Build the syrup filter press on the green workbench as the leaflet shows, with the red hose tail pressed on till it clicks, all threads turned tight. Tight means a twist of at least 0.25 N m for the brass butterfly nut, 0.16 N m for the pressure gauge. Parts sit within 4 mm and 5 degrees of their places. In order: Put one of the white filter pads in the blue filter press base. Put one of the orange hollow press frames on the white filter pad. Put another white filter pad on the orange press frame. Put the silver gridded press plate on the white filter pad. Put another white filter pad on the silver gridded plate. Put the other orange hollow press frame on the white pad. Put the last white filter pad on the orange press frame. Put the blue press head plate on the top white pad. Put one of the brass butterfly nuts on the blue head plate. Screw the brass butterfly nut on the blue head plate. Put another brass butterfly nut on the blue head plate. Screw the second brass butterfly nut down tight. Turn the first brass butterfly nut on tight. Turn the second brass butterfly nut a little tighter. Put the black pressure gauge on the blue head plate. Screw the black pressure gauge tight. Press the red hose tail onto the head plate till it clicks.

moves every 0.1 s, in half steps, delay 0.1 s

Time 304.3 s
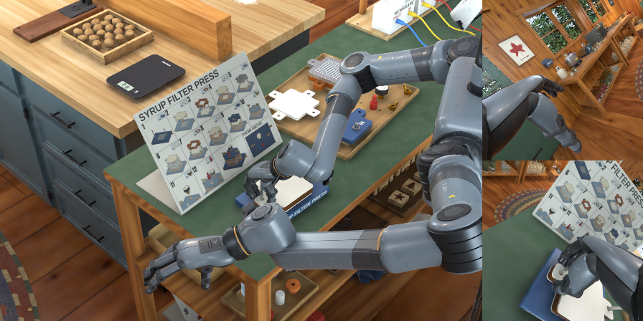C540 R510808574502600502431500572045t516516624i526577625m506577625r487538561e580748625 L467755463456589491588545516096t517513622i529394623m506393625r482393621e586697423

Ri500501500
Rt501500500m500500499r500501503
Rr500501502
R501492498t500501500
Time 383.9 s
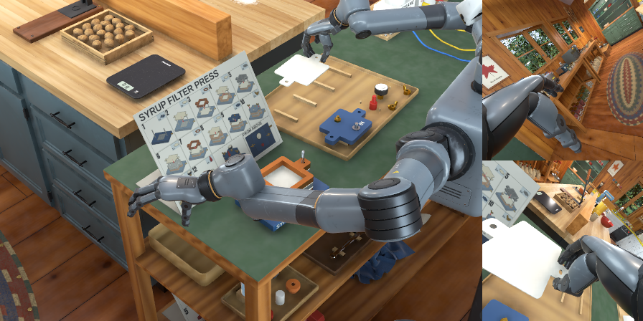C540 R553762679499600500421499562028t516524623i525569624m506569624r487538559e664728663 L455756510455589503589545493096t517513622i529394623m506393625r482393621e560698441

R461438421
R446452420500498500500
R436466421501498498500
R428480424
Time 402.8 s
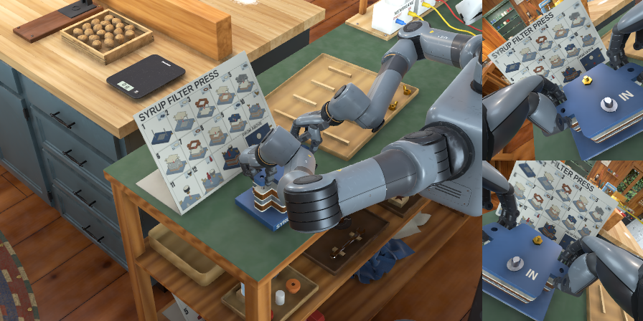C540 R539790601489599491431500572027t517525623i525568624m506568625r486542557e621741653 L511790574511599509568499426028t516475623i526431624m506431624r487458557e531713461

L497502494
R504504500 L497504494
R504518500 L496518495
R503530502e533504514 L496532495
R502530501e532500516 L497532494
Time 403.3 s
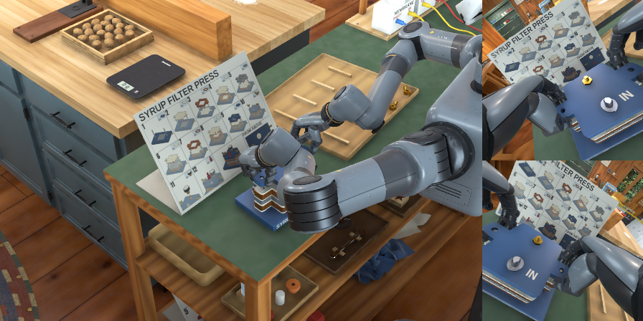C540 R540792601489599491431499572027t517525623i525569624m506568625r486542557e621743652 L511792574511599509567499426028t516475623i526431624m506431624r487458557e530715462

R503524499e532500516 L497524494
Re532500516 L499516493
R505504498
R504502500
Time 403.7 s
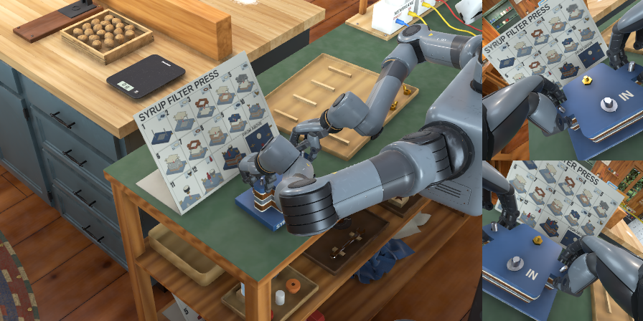C540 R539796601489599491431499572027t517525623i525569624m506568625r486542557e621744652 L511796574511599509568499426028t516475623i526431624m506431624r487458557e529716462

hold
R502498497 L503498495500500500500
hold
hold
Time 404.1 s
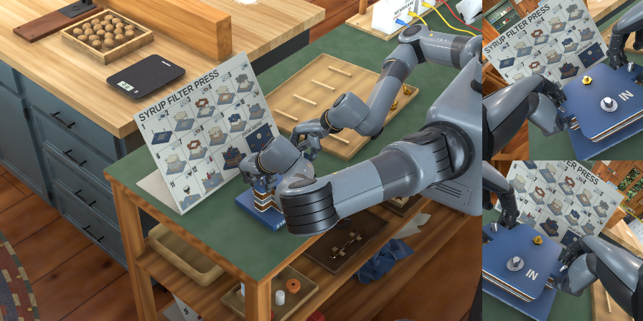C540 R539796601490599491431500573027t517525623i525568624m506568625r486542557e621744652 L511796574511599509567499426028t516475623i526431624m506431624r487458557e530716462

hold
R503498495 L503498495
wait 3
Rt505539484i498479493m500479491 Lt506461484i498520494m500520492r500499500
Rt502520494i499490497m500489496 L503502495t503480495i499510498m500510497
Rt500499500i500501500m500499500 Lt500501500i500500499m500501500r500501500
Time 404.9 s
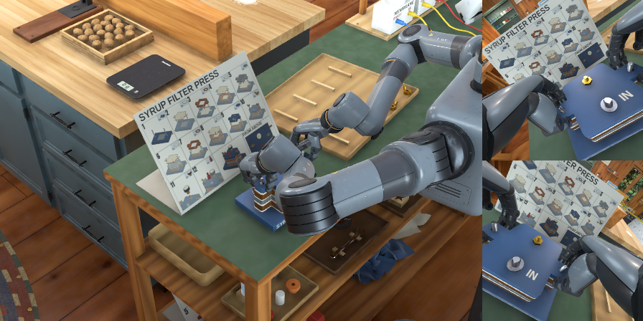C540 R540796601490599491431500573028t517524623i526569624m506568625r486542557e621744652 L511796574511599509568499426028t516475623i526431625m506431625r486457557e530716462

Rm500501500 L503500495i500499500m500499500r500501500
R501500494t500499500i500501500m500501500 Lt500501500i500499500m500499500
Rt500499500i500502500m500502500 Lt500501499i500498500m500498499
Rt500497500i500503500m500503500 Lt500503500i500498500m500498500
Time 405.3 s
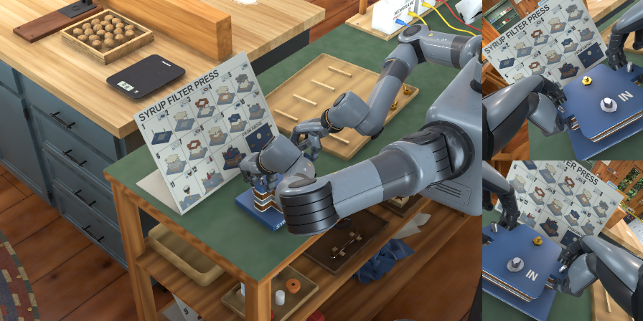C540 R540796601489599491431500572033t517522623i526571625m506571625r486542557e621744652 L512796574511599509568499426033t516478623i526428625m506428625r487458557e530716462

Rt500491500i501509500m500509499r500499504 Lt500509500i501491500m500492499r500501504
Rt500493500r500499505 Lt501507500i501490500m500491499r500501505
Ri500505500m500504500r500499505 Li501490500m500495500r500500507
Rt500499500i500499500r500499506 Li501494499m500499500r500500506
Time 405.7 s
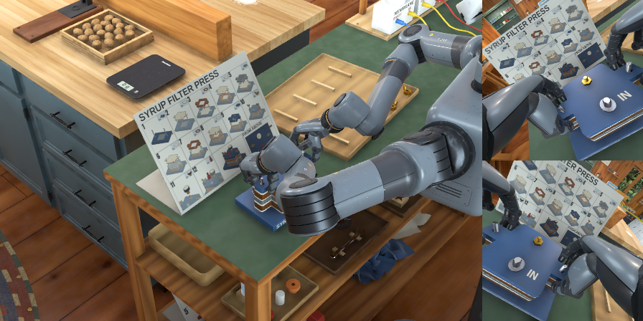C540 R540796601489599490431500572047t517515623i526579625m506579624r487541560e621744652 L512796574511599509568499426048t516484623i527420625m506421624r487459561e530716462

R500492500i500498500m500499500r500499505 L497502496i500496500m500502501
R500476500r500499504 L493500496t500500501i500498500r500501503
R500452500t500501500 L493492496i500500501m500501500
R501430503 L497482494i500505500
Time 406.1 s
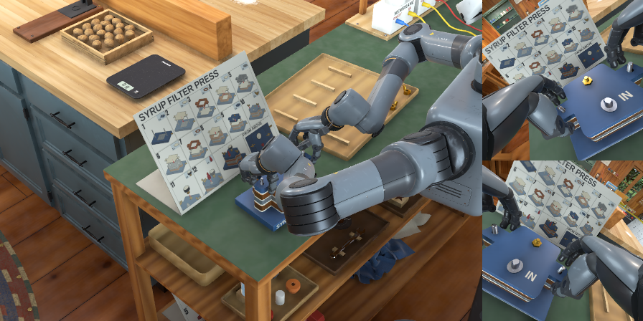C540 R540792602489599490431500572047t517515623i526578625m506578624r487540566e621741653 L511795574511599509568499426050t517485623i527415624m506422625r487460566e530716462

R502418517502494501500e545446534 L498472495i499507500
R504420539504486505500 L498462495
R505422560509482509500 L495454493501498503500
R508428573510478510500 L493452492
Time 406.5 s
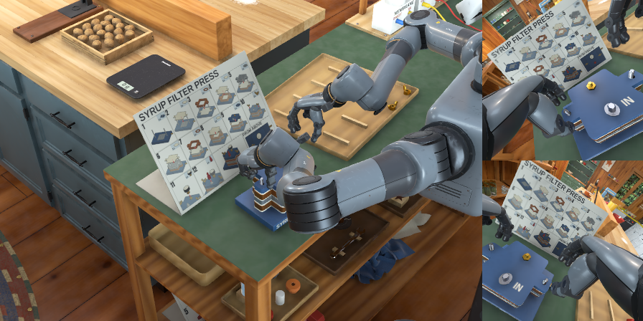C540 R540774609487599492426496567046t517515623i526578625m506578624r487540566e629731659 L510788574511599509568500426047t517485624i526422625m506422625r487460567e532711460

R511436579510476510500 L480456487498494503500
R514442581510476510500 L468460480500492504500
R520450584511476509500 L457466474499490506500
R528458586512476507500e627448497 L450472470498488508500
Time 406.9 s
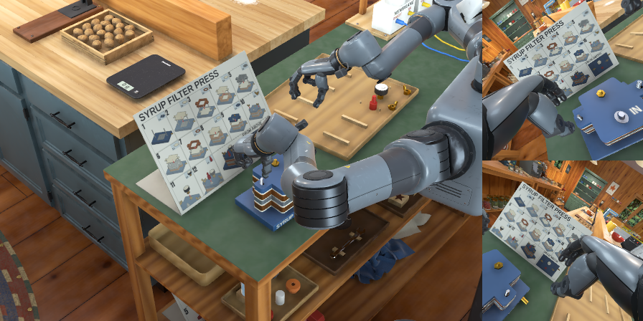C540 R543758630479598498415483550046t517515623i526578625m506578624r487540566e651721663 L504777571506599509572502430047t517485624i526422625m506422625r487460567e535707457

R536468588513478505500e629442487 L449476469500486509500
R544478590514478503500 L448478466500486509500
R552488588515478502500 L449480465499486511500
R557494587513480501500 L448480462500486512500
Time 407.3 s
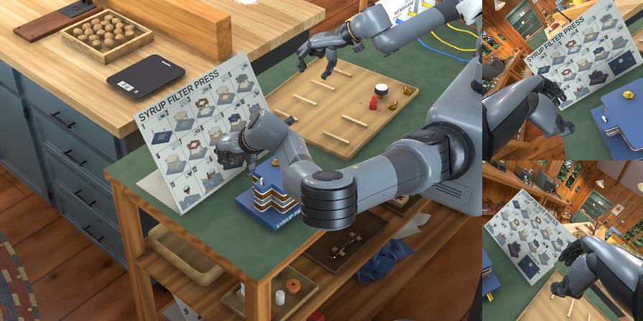C540 R551753648477597503409477534046t517515623i526578625m506578624r487540566e675710659 L494772565499600508578506437047t517485624i526422625m506422625r487460567e538705454

R563502581513480498500 L450482458501486510500
R570508576512482495500 L450482458500486509500
R573514570510482494500 L453484458500486509500
R575520567508484493500 L454484456501486510500
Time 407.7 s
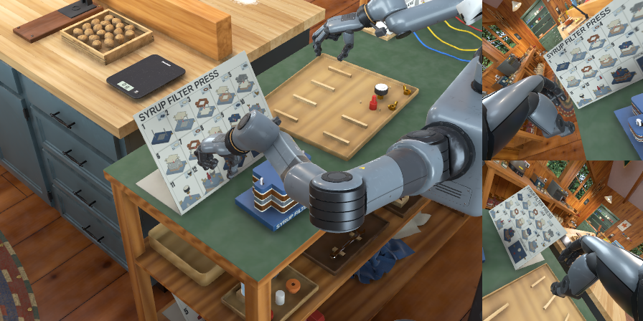C540 R568754669478597510404476515046t517515623i526578625m506578624r487540566e691701649 L481767556490599507584512447047t517485624i526422625m506422625r487460567e541704452

R578524562507484492500 L455484454501486510500
R582528559508484490500 L456484451500484512500
R583532553506486490500 L460486448500484512500
R583536548504486489500 L461486446503486511500
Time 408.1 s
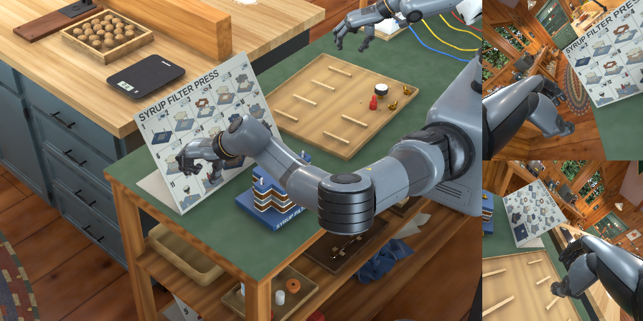C540 R583759683481597512402481504046t517515623i526578625m506578624r487540566e699695641 L472763547482598506588519456047t517485624i526422625m506422625r487460567e545702449

R583542544501486489500 L464486446503486511500
R582548541500486488500 L466488442503484511500
R578554536498488487500 L468490441503484511500
R575562535497488489500 L469492440504484514500
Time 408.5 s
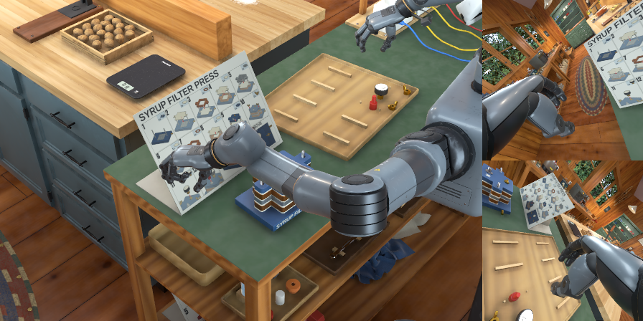C540 R602769694488599511401488494046t517515623i526578625m506578624r487540566e701695638 L464759536474596506590527467047t517485624i526422625m506422625r487460567e550700445

R571570533496488491500 L472492439504484514500
R569576529496488491500 L476494436505482512500
R565580527494488490500 L478496440505484512500
R562582525493490492500 L481498444505486512500
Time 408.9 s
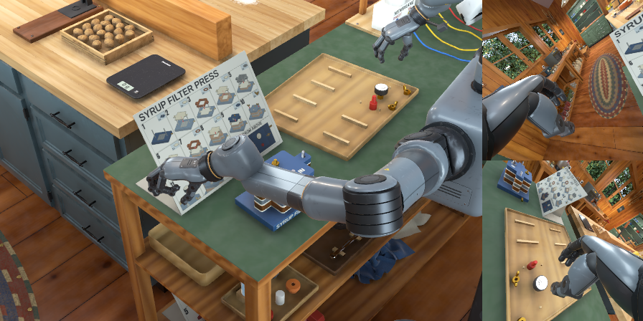C540 R620787703494600506401495484046t517515623i526578625m506578624r487540566e698698643 L458757522463593505591537481047t517485624i526422625m506422625r487460567e556698443

R558582523493492492500 L484500450505486512500
R553578520495492493500 L488500456504488509500
R541562513496492495500 L490502465503492506500
R527542508496494495500 L493502471503494506500
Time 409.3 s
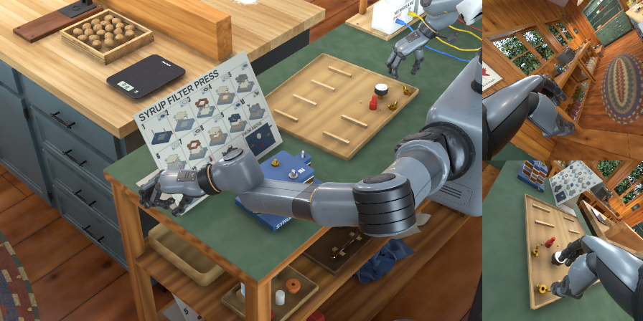C540 R630803707498600501402499479046t517515623i526578625m506578624r487540566e693704649 L455756513457590504590543489047t517485624i526422625m506422625r487460567e559697442

R515522502 L496502479503496504500
R506506497
hold
R500498496
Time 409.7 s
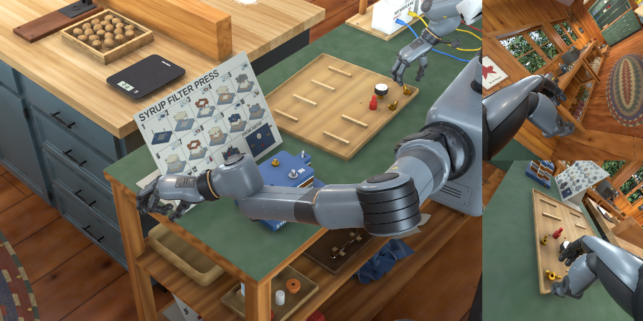C540 R633807709500600500403500477046t517515623i526578625m506578624r487540566e692706651 L455756511455589504589545492047t517485624i526422625m506422625r487460567e559696442

hold
hold
L499504497
R500496496 L499506497
hold
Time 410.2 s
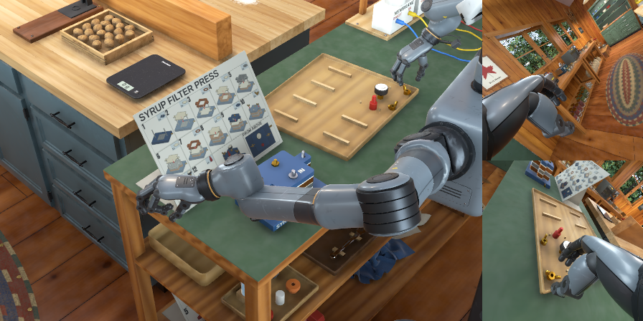C540 R633807709500600500403500477046t517515623i526578625m506578624r487540566e692706651 L455756511455589504589545492047t517485624i526422625m506422625r487460567e559696442

hold
hold
R498506495t500503500i500497500m500497500
R498514495t500509500i500495500m500491500
R499520493t500506500m500493500
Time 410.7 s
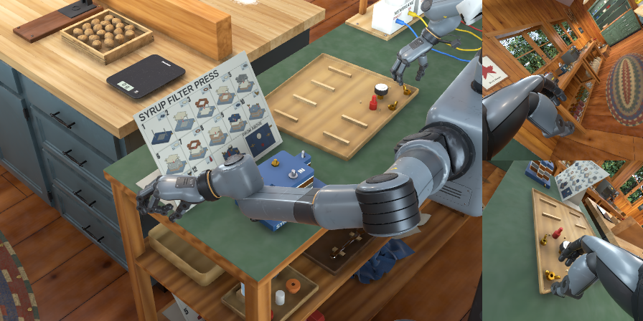C540 R633808709500600500403500477041t517518623i526575625m506575624r487540566e691707651 L455756511455589504589545492047t517485624i526422625m506422625r487460567e559697442

R499522493t500504500i500495500m500495500e463530530
R499524493t500503500i500495500m500497500e464532528 Le476516505
R497520496t500503500i500495500m500497500
R501520494i500498500m500498500
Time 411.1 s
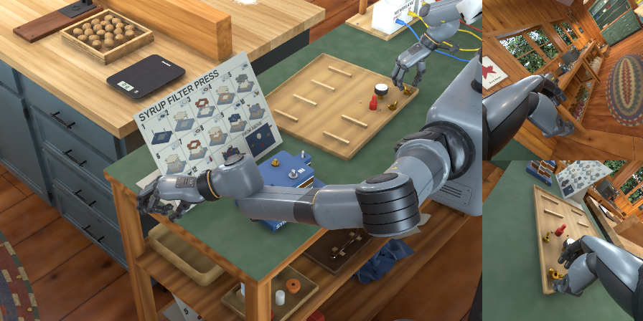C540 R632813708500600500403500477031t517523624i526570625m506570624r487540566e689709653 L455756511455589504589545492047t517485624i526422625m506422625r487460567e559698441

R501514494t501514497i499493499m500493498r500500498
Rt500503500i500498500m500499500r500500501
R500500496t500499500i500501500m500501500r500500501
Ri500503500
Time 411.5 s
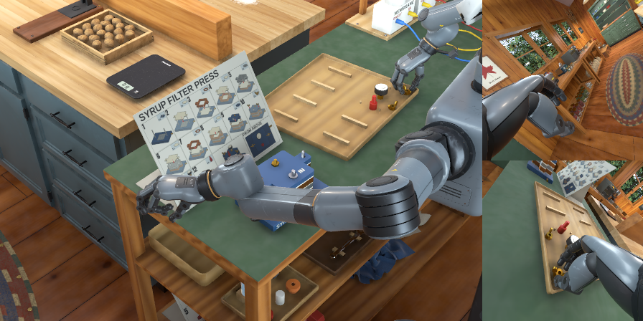C540 R632816708500600500403500477018t517531623i525565624m506565624r487540566e688710654 L455756511455589504589545492047t517485624i526422625m506422625r487460567e559697441

Ri500502500
hold
R500502496
R500506496
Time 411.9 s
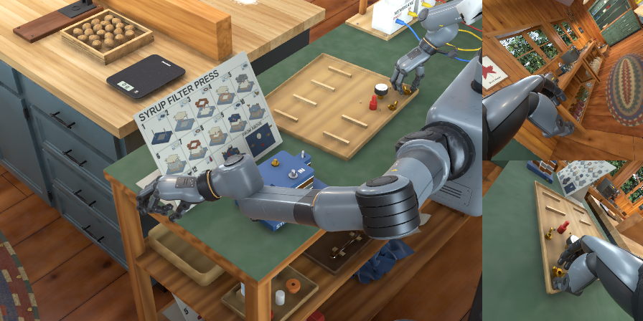C540 R632816708500600500403500477026t517526623i525568624m506568624r487540567e688710654 L455756511455589504589545492047t517485624i526422625m506422625r487460567e559697441

R500508496
R501508494
R501508494
R501498494 L503504495500500500500
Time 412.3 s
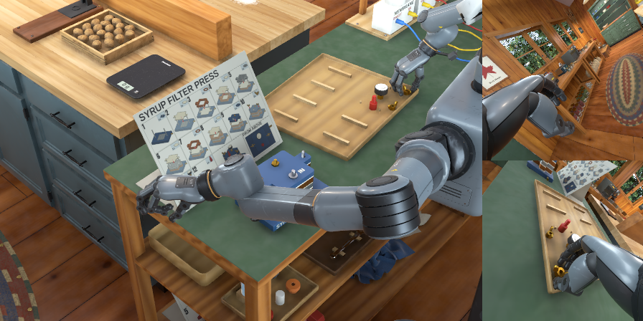C540 R632817708500600500403500477026t517525623i525568624m506568624r487540567e687710654 L455756511455589504589545492047t517485624i526422625m506422625r487460567e559697441

hold
hold
hold
hold
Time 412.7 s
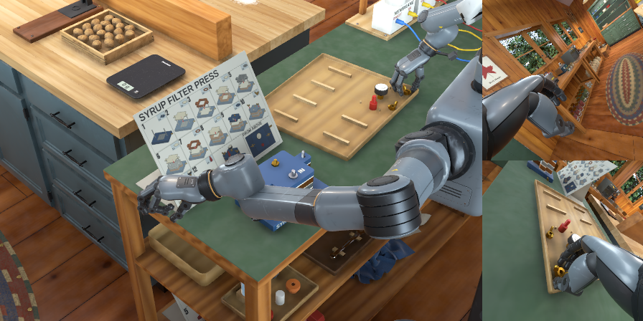C540 R632817708500600500403500477026t517526623i525568624m506568624r487540567e688710654 L455756511455589503589545492047t517485624i526422625m506422625r487460567e560697441

hold
Rt500503500i500498500m500497500
Rt500508500i499492500m500492500
Rt500501500i500499500m500500501
Rt500506499i500498499m500498499r500500498
Rt501511497i500496498m500496498r500500497
